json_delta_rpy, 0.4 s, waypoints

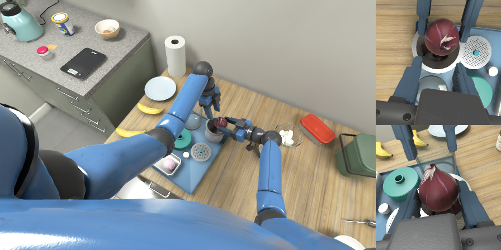R 554 -32 166, 35 84 -42, 92 -39 -2, 56. L 579 25 205, -14 -33 -93, -92 40 0, 47. Base. Camera 96 17 917, 48 13 -87, 26 -97 0

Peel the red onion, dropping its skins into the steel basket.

{"right": {"position": {"x": 3.7, "y": 1.6, "z": -27.1}, "rotation": {"roll": 2.1, "pitch": -2.0, "yaw": 0.0}, "grip": 0.49}, "left": {"position": {"x": -0.6, "y": -6.4, "z": -10.6}, "rotation": {"roll": -0.6, "pitch": 0.4, "yaw": 0.2}}, "base": {"forward": 0.1, "left": -0.1, "turn_left": 0.0}}
